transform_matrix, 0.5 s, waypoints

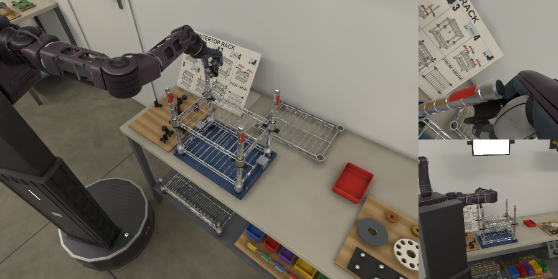R 332 -624 326, -12 -24 -96, 89 -45 0, 3, tips 14 28 104, 13 51 106, 6 37 56, -8 35 50, -18 34 45. Base. Camera -474 -854 934, 61 21 -76, 25 -97 -6
matrix: 0.429 0.895 -0.122 0.332 0.861 -0.446 -0.244 -0.624 -0.273 -0.001 -0.962 0.326; gripper: 0.003; thumb: 0.014 0.028 0.104; index: 0.013 0.051 0.106; middle: 0.006 0.037 0.056; ring: -0.008 0.035 0.050; little: -0.018 0.034 0.045
base: 0.000 0.000 0.000

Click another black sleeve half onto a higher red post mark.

matrix: 0.438 0.891 -0.117 0.343 0.857 -0.453 -0.244 -0.602 -0.271 0.007 -0.963 0.322; gripper: 0.000; thumb: 0.014 0.034 0.103; index: 0.014 0.044 0.105; middle: 0.005 0.037 0.056
